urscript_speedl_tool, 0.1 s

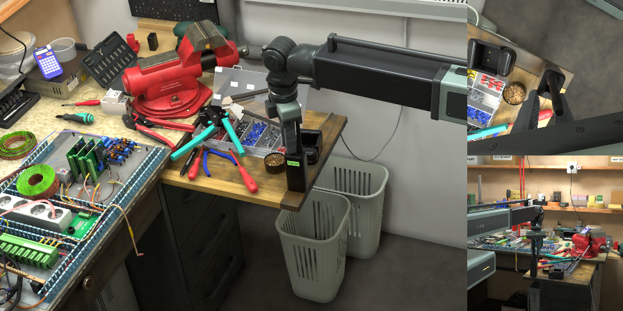R -4 1120 1418, 0 100 0, 24 0 -97, 21. Camera 1255, -8 62 78, 99 12 0

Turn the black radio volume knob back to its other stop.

speedl(in_tool([0.000, 0.000, 0.000, 0.00, 0.00, 0.00]), a=5)
rq_move(206)
